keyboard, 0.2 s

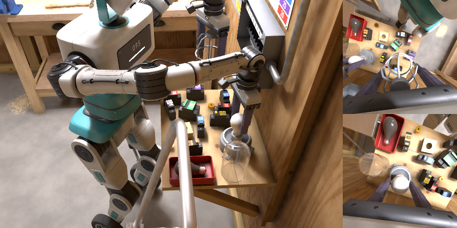R 219 777 775, 0 100 0, -24 0 97, 69. L 130 650 1001, 0 100 0, -50 0 86, 106. Base. Camera 902, -1 69 73, 100 2 0

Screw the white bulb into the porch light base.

R> f1 s1 q26 L> x12
